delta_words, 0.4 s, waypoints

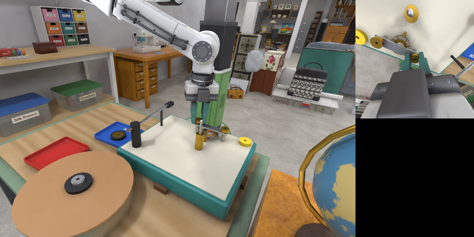R 78 288 537, 0 100 0, -100 0 -8, 24. Base. Camera 1208, 2 47 88, 100 -4 0

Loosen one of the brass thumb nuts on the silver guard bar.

R up 4 near 1 ccw 51 close 24
